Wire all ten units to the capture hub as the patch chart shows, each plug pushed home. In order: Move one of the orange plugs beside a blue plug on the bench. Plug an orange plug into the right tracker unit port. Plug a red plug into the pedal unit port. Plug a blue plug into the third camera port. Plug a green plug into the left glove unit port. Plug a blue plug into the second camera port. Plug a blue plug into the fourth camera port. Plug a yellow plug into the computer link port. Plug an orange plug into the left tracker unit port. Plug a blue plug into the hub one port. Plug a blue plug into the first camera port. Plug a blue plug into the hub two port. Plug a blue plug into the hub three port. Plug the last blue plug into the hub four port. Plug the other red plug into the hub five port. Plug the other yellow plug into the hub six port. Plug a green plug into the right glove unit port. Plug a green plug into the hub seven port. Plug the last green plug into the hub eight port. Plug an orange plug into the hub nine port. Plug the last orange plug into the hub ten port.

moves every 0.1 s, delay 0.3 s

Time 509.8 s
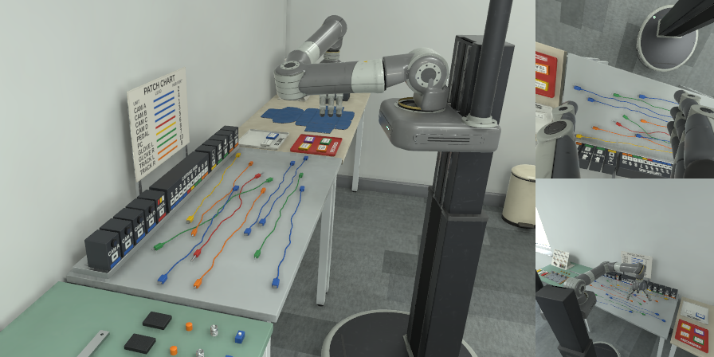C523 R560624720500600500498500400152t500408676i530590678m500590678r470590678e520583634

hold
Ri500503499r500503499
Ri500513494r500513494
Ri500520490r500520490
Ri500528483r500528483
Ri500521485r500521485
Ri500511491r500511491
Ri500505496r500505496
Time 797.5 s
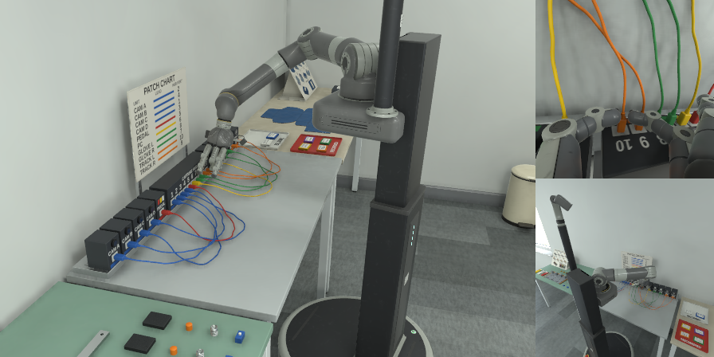C523 R450691713481596479482476405014t500480658i530620661m500517660r470619662e545569737

R535468489504501497500e523461502
R541468487504501497500e523458499
R543468487504502496500e524456496
R544468487504502496500e525457493
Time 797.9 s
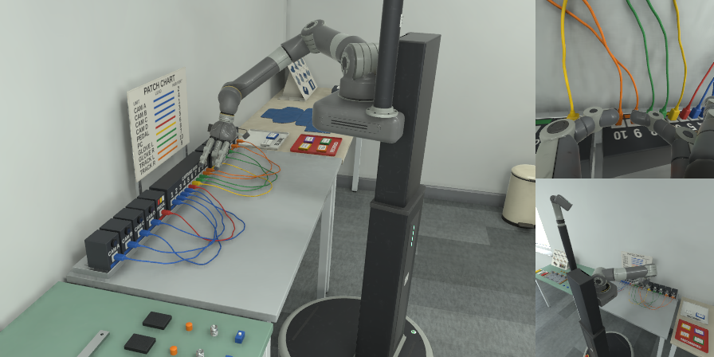C523 R457681712481597482480478404016t500479658i530624657m500518660r470625657e552557738

R543469487504502496500e525458491
R544469487504502496500e524459487
R542469487503502496500e525460485
R537474489503502496500e522467485
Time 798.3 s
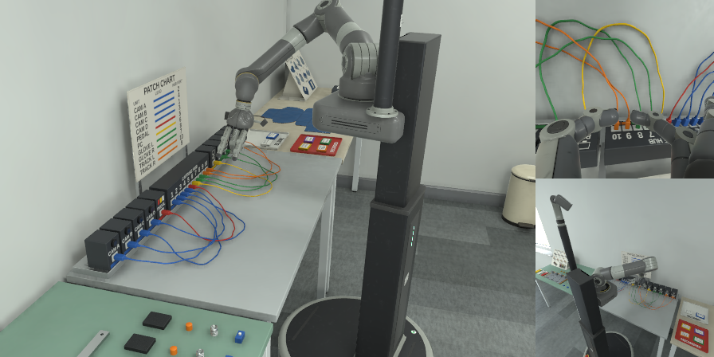C523 R476666706485598489477486404016t500479658i530625657m500518660r470625657e563537736

R529480491502501496500
R519487494501501497500
R511492497
R504496499500500499500
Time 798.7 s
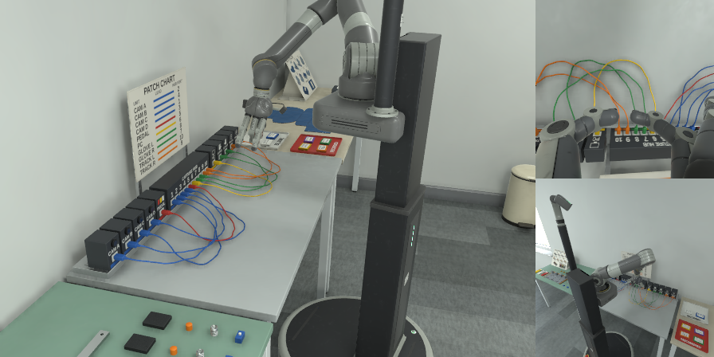C523 R494654702490599496474493404016t500479658i530625657m500518660r470624657e574521729

R501499500
hold
hold
hold
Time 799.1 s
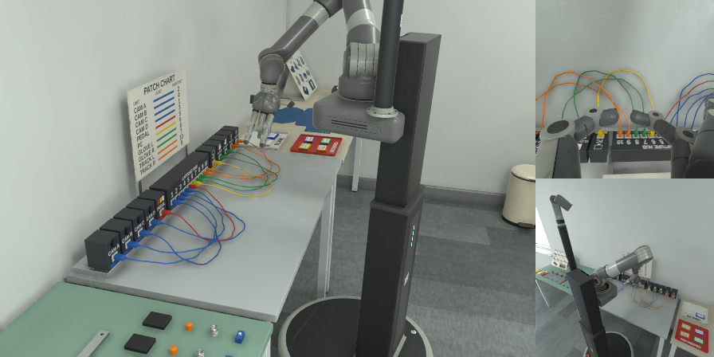C523 R498651700491600497473495404016t500479658i530625657m500518660r470624657e576518727

hold
hold
hold
hold
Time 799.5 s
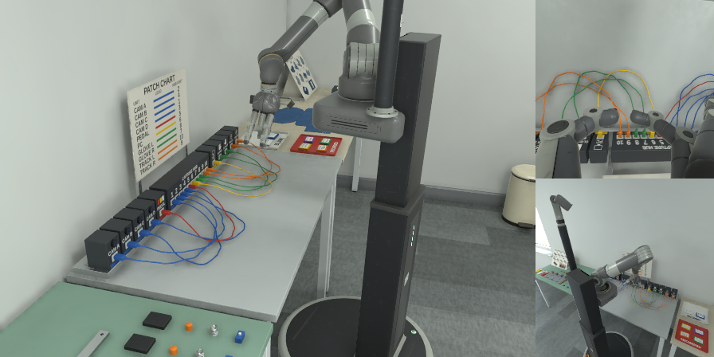C523 R498651700492600497473495404016t500479658i530625657m500518660r470624657e576519727

hold
hold
hold
hold
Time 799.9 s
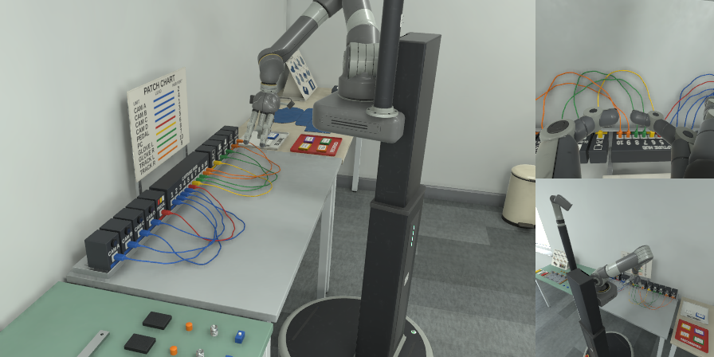C523 R498651700492600497473494404016t500479658i530625657m500518660r470624657e576519727

done
